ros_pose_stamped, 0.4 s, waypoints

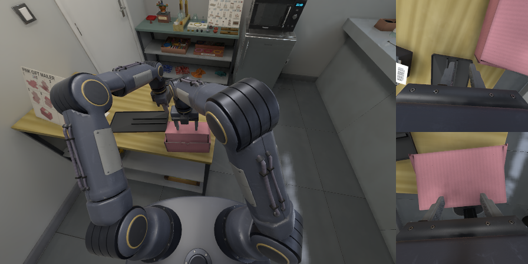R 461 51 174, 0 -2 -100, -3 -100 2, 75. L 603 165 155, 4 -9 -100, -99 -10 -3, 30. Base. Head 0 54. Camera 48 1 718, 58 0 -81, 0 -100 0
right_pose: {position: {x: 0.4606, y: 0.0512, z: 0.1740}, orientation: {x: 1.000, y: -0.015, z: 0.001, w: 0.010}}
right_gripper: {position: 0.0750}
left_pose: {position: {x: 0.6032, y: 0.1650, z: 0.1552}, orientation: {x: 0.741, y: -0.670, z: 0.045, w: 0.017}}
left_gripper: {position: 0.0300}
base: {forward: 0.0000, left: 0.0000, turn_left: 0.000}
head: {pan: -0.001, tilt: 0.949}

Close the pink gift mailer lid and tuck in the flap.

right_pose: {position: {x: 0.4445, y: 0.0524, z: 0.1254}, orientation: {x: 1.000, y: -0.015, z: 0.002, w: 0.009}}
left_pose: {position: {x: 0.6187, y: 0.2134, z: 0.1724}, orientation: {x: 0.836, y: -0.525, z: 0.091, w: 0.132}}
head: {pan: -0.002, tilt: 0.947}
